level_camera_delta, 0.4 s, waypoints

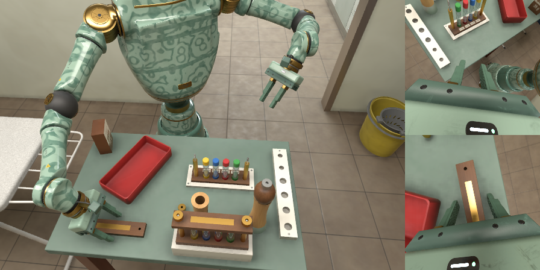R -288 788 347, 50 86 -5, -10 0 -99, 65. L 201 636 709, -50 77 -41, -63 0 77, 33. Base. Camera 808, -2 75 66, 100 3 0

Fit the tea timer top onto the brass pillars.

R501504500500500500500 L500500500 B500500500
